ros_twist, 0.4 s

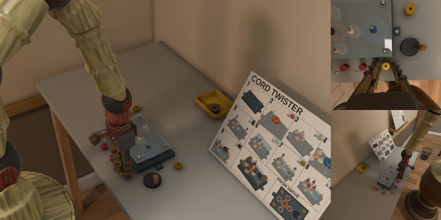R 390 140 24, 1 0 -100, 5 -100 0, 36. Base. Camera 42 -740 1034, 38 67 -64, 87 -50 -1

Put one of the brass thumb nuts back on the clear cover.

twist: {linear: {x: 0.000, y: 0.000, z: 0.000}, angular: {x: 0.00, y: 0.00, z: 0.00}}
gripper: {position: 0.000}
cmd_vel: {linear: {x: 0.000, y: 0.000}, angular: {z: 0.000}}
